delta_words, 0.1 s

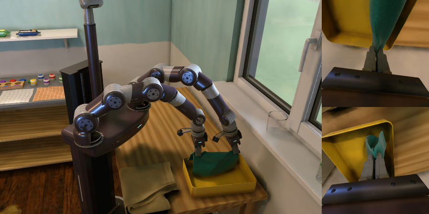R 201 924 1178, 8 100 6, -12 -5 99, 8. L 400 927 1204, 32 94 8, -14 -3 99, 7. Base. Camera 1074, 1 49 87, 100 -1 0

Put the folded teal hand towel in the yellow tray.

R right 2 down 10 near 13 tipaway 0 close 4 L right 2 down 11 near 13 tipaway 1 close 2 B500500500
